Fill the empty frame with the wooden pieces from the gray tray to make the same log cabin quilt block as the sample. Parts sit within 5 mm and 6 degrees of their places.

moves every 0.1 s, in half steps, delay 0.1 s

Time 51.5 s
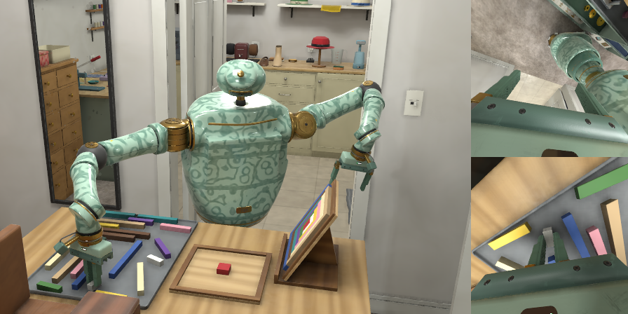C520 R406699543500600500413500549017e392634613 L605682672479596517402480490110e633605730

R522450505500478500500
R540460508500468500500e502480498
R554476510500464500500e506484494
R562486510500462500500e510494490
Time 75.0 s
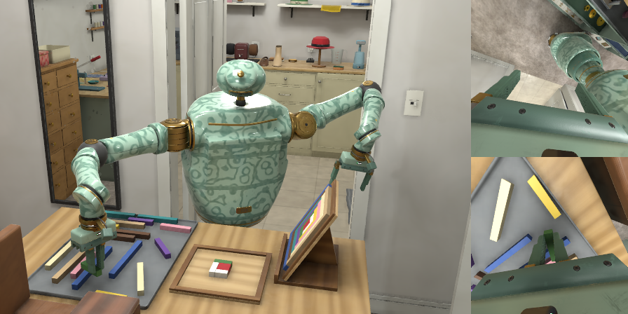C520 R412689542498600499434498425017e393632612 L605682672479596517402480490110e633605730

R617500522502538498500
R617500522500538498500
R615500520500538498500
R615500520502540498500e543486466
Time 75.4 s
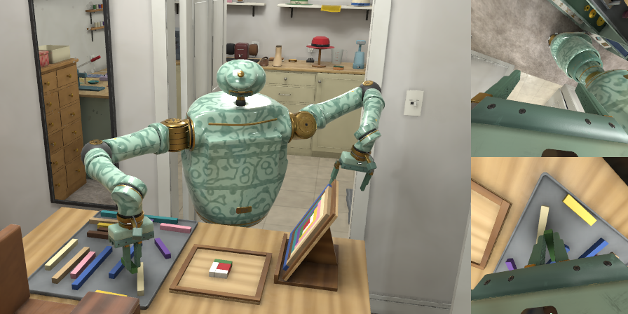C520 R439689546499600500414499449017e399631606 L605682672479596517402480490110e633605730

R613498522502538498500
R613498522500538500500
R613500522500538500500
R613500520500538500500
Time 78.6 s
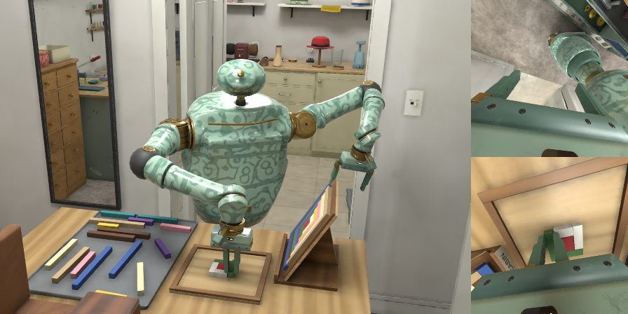C520 R500699557501600501402500520017e437630589 L605682672479596517402480490110e633605730

R498500500500500500507
hold
R498488502500496500500
R492470506500492500500
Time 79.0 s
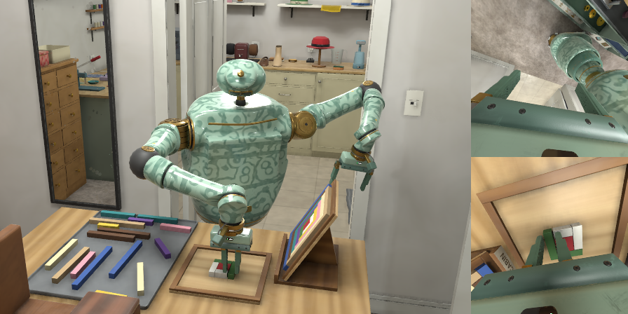C520 R500699557500600501402500520024e437629589 L605682672479596517402480490110e633605730

R469462519500484500500
R435466536500474500500
R412480549500466500500
R402490556500462500500
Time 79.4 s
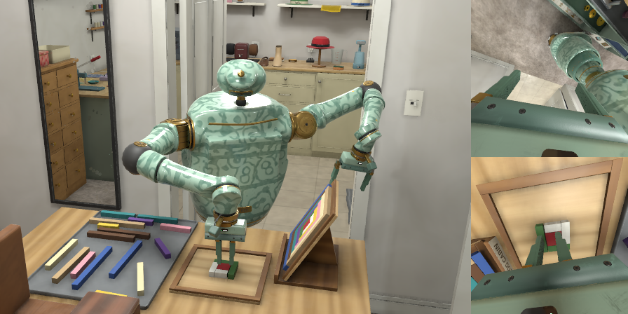C520 R491692562500600500400500505024e423626593 L605682672479596517403480490110e633605730

R402498556500462500500
R400500556502460500500
R400500556502460500500
R402500556502462502500
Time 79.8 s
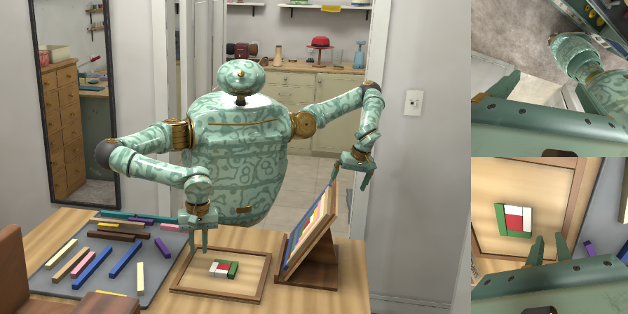C520 R471692573501600500403501477024e402628604 L605682672478596517403480490110e633605730

R404500558502462502500
R404500558502462502500
R400500558500460500500
R402500558500462500500
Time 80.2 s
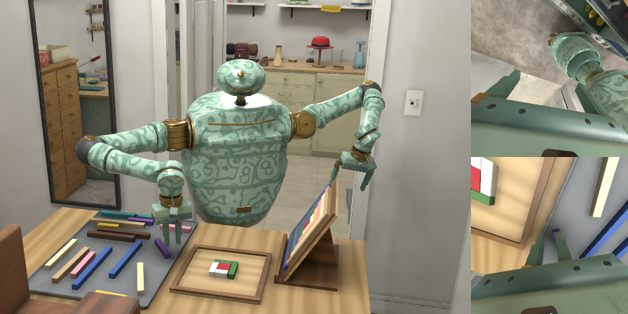C520 R453692583500600500411500455024e389630616 L605682672478596517403480490110e633605730

R402500560502462502500
R402500560502462502500
R404500560500460502500e455516622
R402502562500460502500e465522627
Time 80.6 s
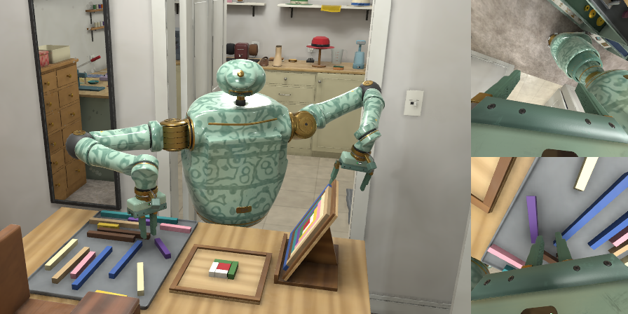C520 R431692597500600500429500430024e373634646 L605682672479596517403480490110e633605730

R404502562502462502500e479530627
R406500564502462500500
R410500567500462500500
R413500571500462502500e515530630
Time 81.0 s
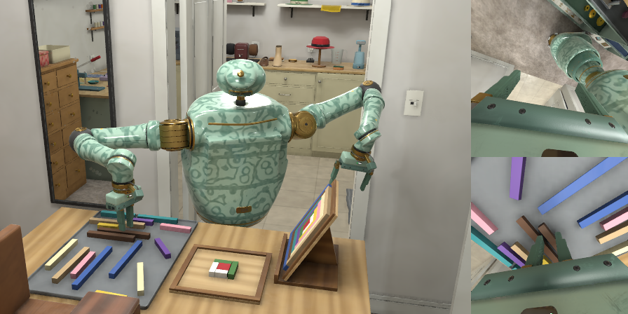C520 R414692608500600500448500415024e371639666 L605682672479596517402480490110e633605730

R417504573500462502500e527536623
R423510573500462502500e536538613
R438518562500468502500e537538589
R458528544500478502500e530536557
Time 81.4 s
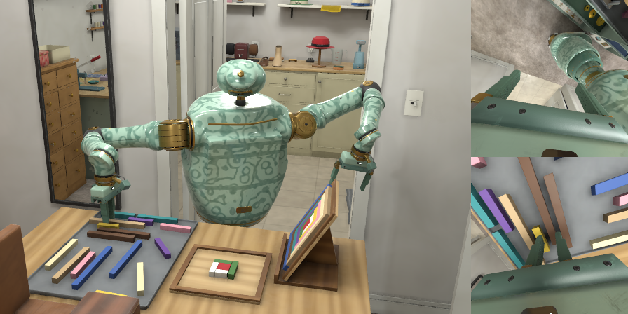C520 R397693623500600499473499404024e376646692 L605682672479596517402480490110e633605730

R477524523502488502500e519528527
R490512510e508514510
Re502504500
hold
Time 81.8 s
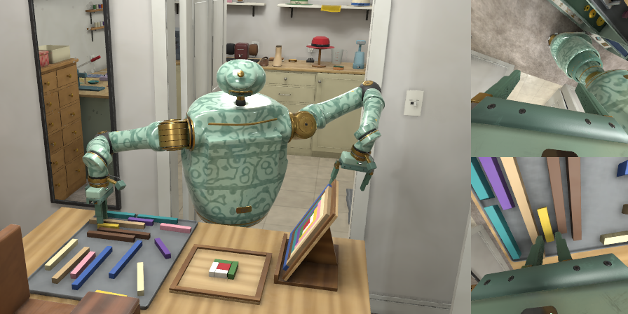C520 R391697629499600500483500401024e381652700 L605682672479596517402480490110e633605730

R500500500
R500500500500500500496
R500504500
R502512502
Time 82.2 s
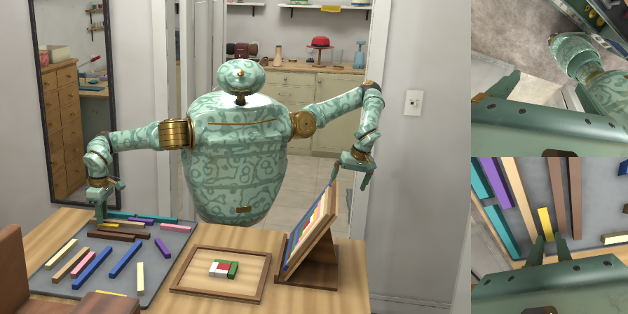C520 R391697629499600500483500401020e381652700 L605682672479596517402480490110e633605730

R502518502
R500518500
R500514500
hold
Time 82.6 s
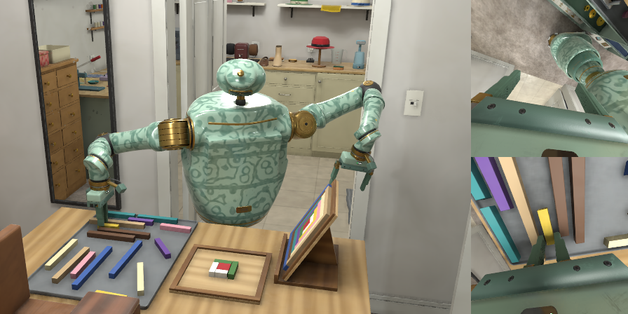C520 R391701629499600500483500401020e381654700 L605682672479596517402480490110e633605730

hold
R498500500500500500490
hold
hold
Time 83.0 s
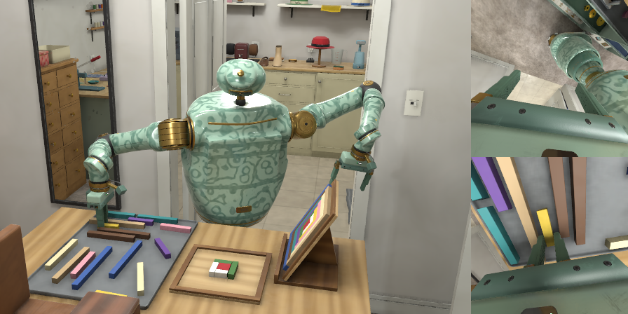C520 R391701629500600500483500401017e381654700 L605682672479596517402480490110e633605730

R500500500
R500500502500500502493
R500486502
R500464500500500500500
R517448483e477460475 Le498500500
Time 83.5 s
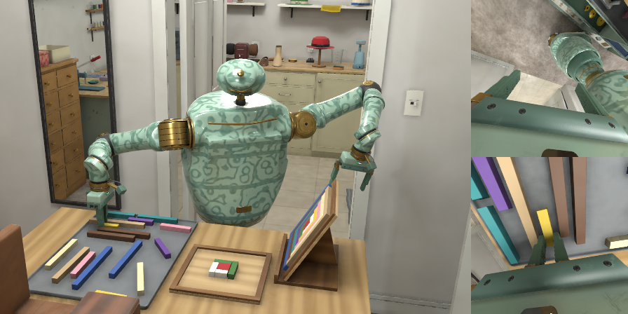C520 R391699629499600500483500401017e380651700 L605682672479596517402480490110e633605730

R542446458e464450437
R566460435e456452404
R577480423e461462379
R583494419500502498500e473474367
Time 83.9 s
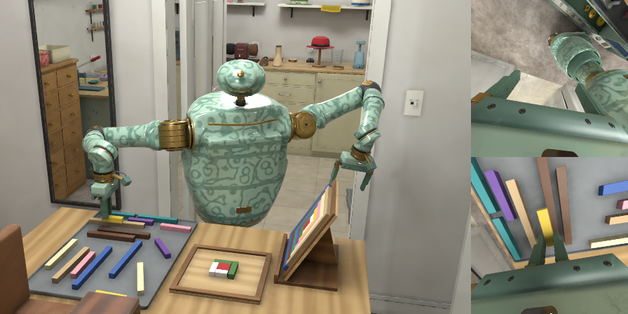C520 R401690620499600500483500401017e373642682 L605682672479596517402480490110e633605730

R585498419e485476362
R585498419e499474362
R587498419e513472361
R587500421498502500500
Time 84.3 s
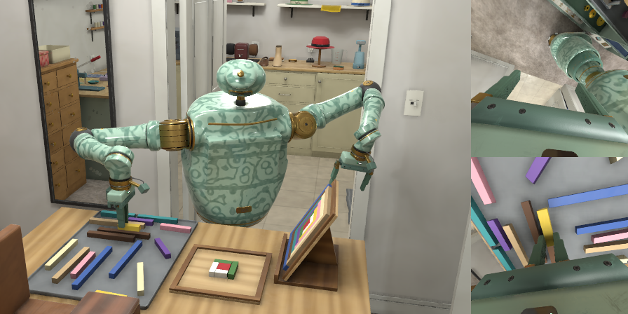C520 R418690603499600501482501402017e372636653 L605682672479596517402480490110e633605730

R589500423
R591500422
R591498424
R591498426e566474393
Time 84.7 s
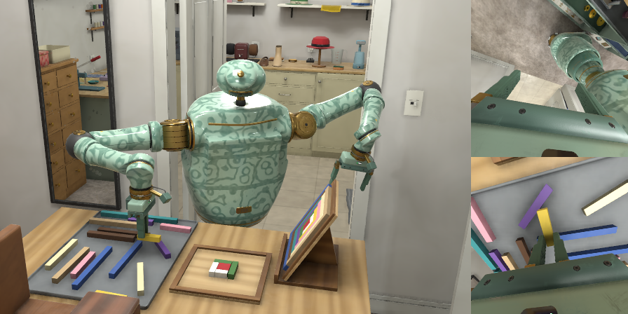C520 R437690587499600501482501402017e382631626 L605682672479596517402480490110e633605730

R593498428
R595498430
R598498434498502498500
R598498436
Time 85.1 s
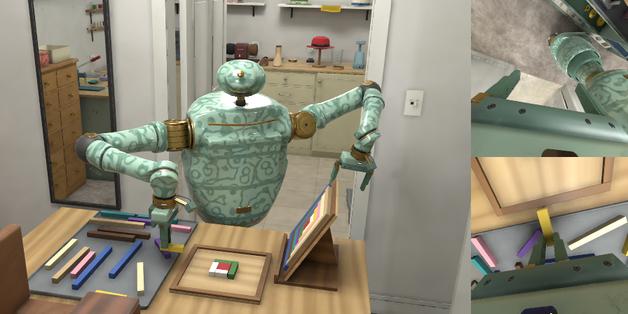C520 R454690574499600501482501402017e394627611 L605682672479596517402480490110e633605730

R598498436
R600502438
R596506438
R578514449
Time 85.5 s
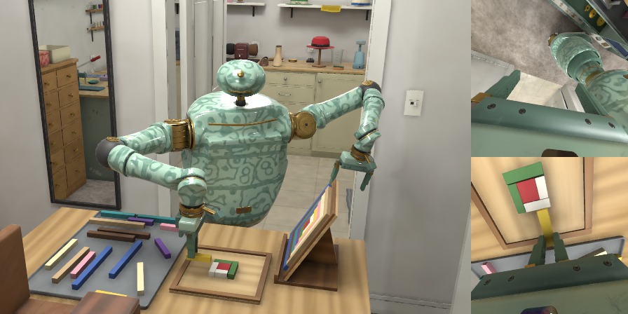C520 R478690560499600501481501402017e419627594 L605682672479596517402480490110e633605730

R553524464496502500500
R527522481
hold
R498500496
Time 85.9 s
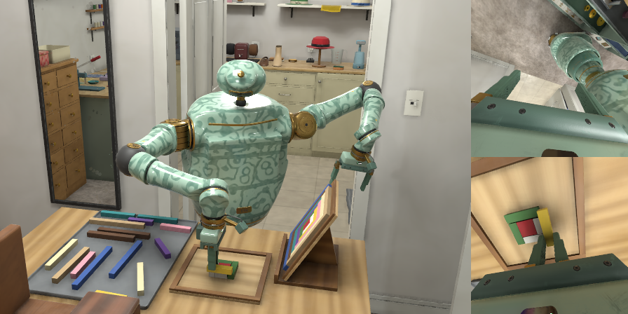C520 R488694554499600500480500402017e428629591 L605682672479596517402480490110e633605730

hold
hold
hold
R500506500
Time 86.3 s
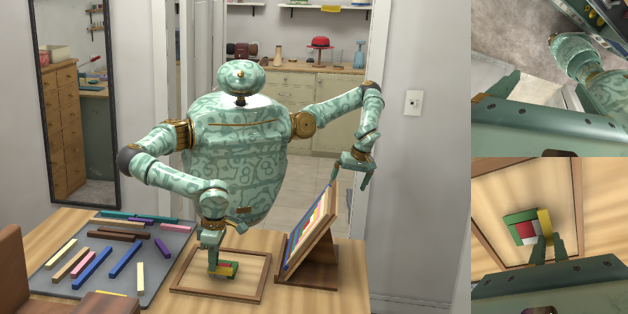C520 R487694553499600500480500402017e427629591 L605682672479596517402480490110e632605730

R500516502502498500500
R500522502
R500520500
R500514502
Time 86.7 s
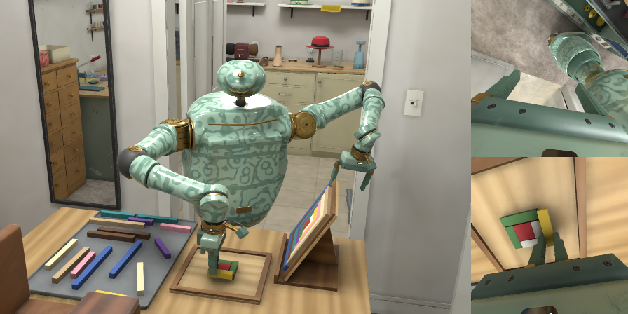C520 R488698553499600501481501402017e428631591 L605682672479596517402480490110e633605730

R500506504
hold
R500500502
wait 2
R500500500500500500512
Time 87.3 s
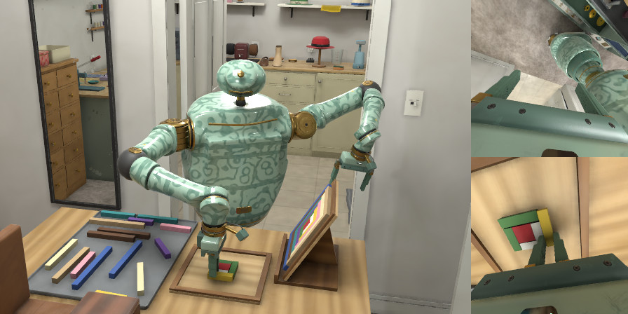C520 R488699554499600501481501402017e428632591 L605682672479596517402480490110e633605730

hold
hold
hold
R496490500
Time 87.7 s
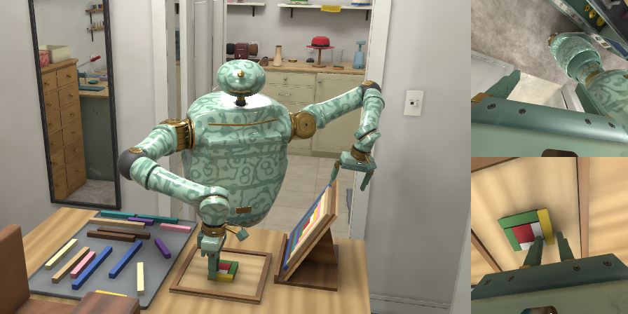C520 R488699554499600501481501402029e428632591 L605682672479596517402480490110e633605730

R492472498
R470462489500502500500
R435466476
R409478467500502500500
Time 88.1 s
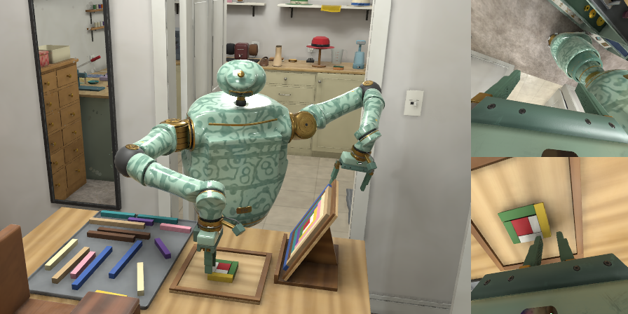C520 R481693551499600501480500402029e423629593 L605682672479596517403480490110e633605730

R397490464500504500500
R394498462
R396498462
R396498462498502500500e463500519
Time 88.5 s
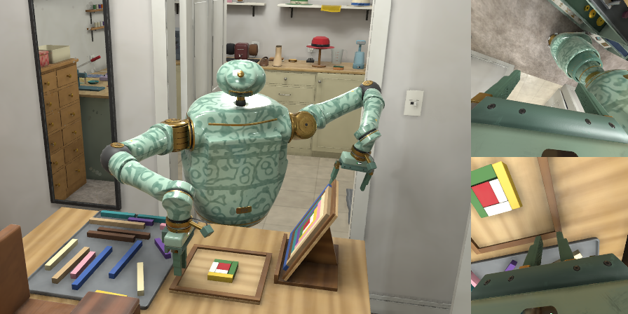C520 R460692543500600501478501402029e413630597 L605682672479596517403480490110e632605730

R394498462498504500500
R394500462
R397500464500504500500
R399502464
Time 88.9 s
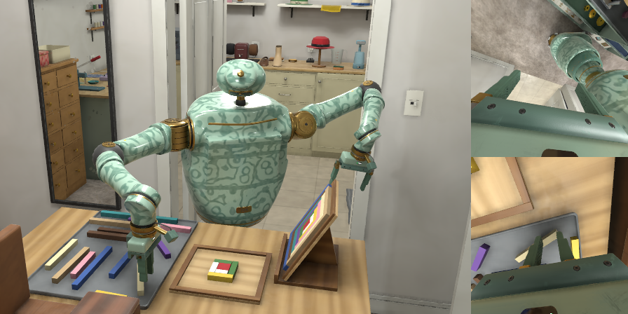C520 R438692536500600501476501403029e407631600 L605682672479596517402480490110e633605730

R403506464
R421518471498502502500
R451534482
R478540491
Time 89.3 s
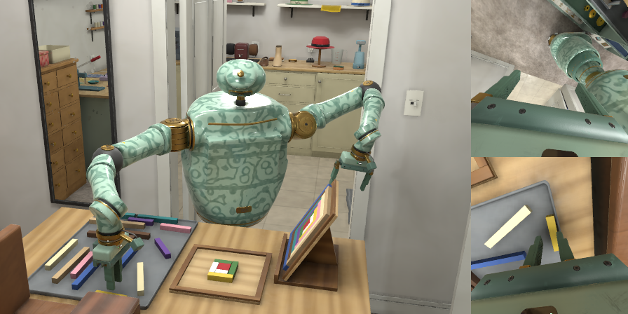C520 R422696530500600501475501403029e408634600 L605682672479596517402480490110e633605730

R492534496
R498522500
hold
hold
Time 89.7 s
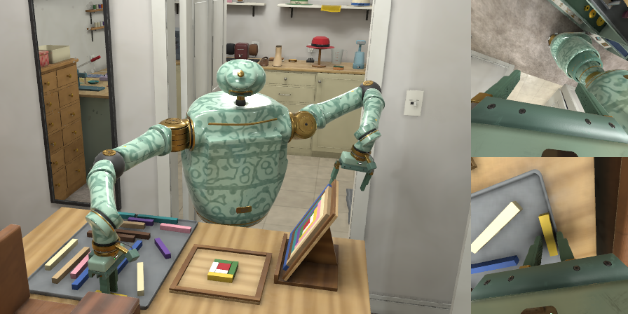C520 R420701529500600500475500403029e408637600 L605682672479596517402480490110e633605730

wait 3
R502498500
hold
hold
R500500500
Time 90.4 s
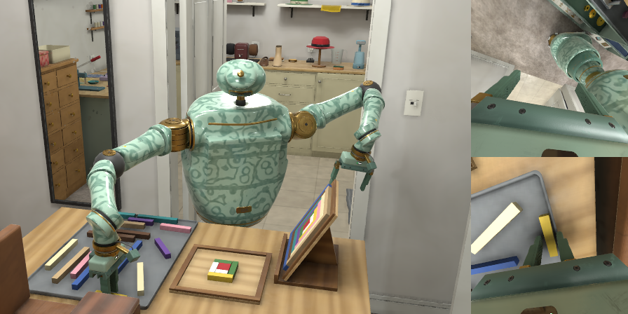C520 R421701529500600500475500403029e408637600 L605682672479596517402480490110e633605730

hold
R500500500500500500481
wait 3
R500496502
R500476502500500500493
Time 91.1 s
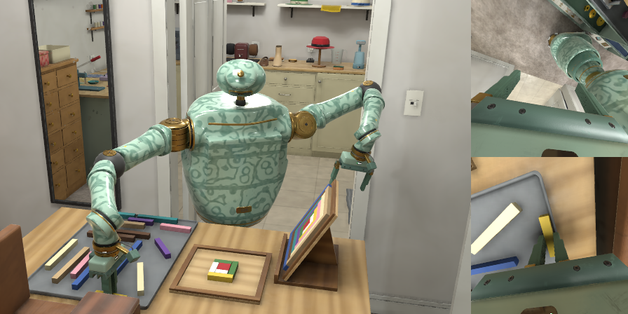C520 R421701529500600500475500403017e408637600 L605682672479596517402480490110e633605730

R500456500
R500446500
R500450502e498472500
R500466502
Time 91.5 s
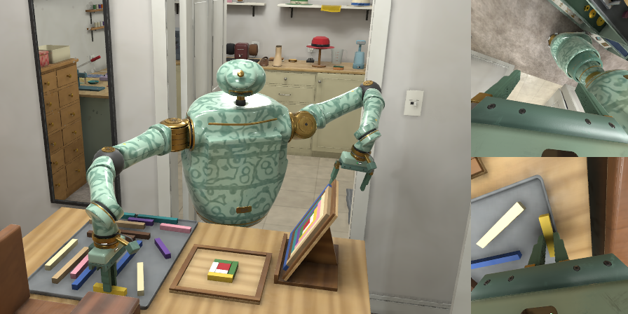C520 R421693529500600500475500403017e408632600 L605682672479596517402480490110e633605730

hold
hold
hold
B500503496
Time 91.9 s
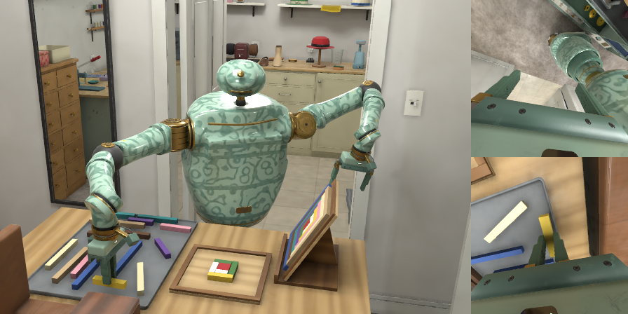C520 R421690529500600500475500403017e407631600 L605682672479596517402480490110e633605730

R500498500 B501512485
B503525468
B505538452
B507547440
